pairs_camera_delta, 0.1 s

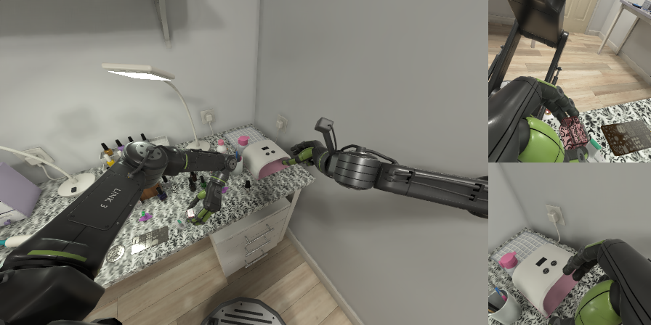R 151 -21 525, -61 17 77, 60 -53 59, 54, tips 15 12 125, 24 81 126, 6 82 125, -10 41 66, -22 39 59. L -184 182 571, -76 63 17, -37 -63 68, 33, tips 15 -21 124, 24 -70 125, 6 -70 125, -10 -43 56, -22 -42 50. Base. Head 7 42. Camera 1331, 0 -74 -68

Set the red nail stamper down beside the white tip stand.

R: position x=+0 y=+0 z=+0 grip=-1 index index_x=+0 index_y=+0 index_z=+0 ring ring_x=+0 ring_y=+0 ring_z=-1 little little_x=+0 little_y=+0 little_z=+0 | L: position x=-2 y=+21 z=+15 rotation rx=-2.4 ry=+2.1 rz=+1.1 grip=-15 thumb thumb_x=+2 thumb_y=-18 thumb_z=-4 index index_x=-2 index_y=+8 index_z=-2 middle middle_x=+0 middle_y=+8 middle_z=-2 ring ring_x=+0 ring_y=+0 ring_z=+0 little little_x=+0 little_y=+0 little_z=+0 | base forward=+0 left=+0 turn_left=+0.0 | head pan=-0.1 tilt=-0.1
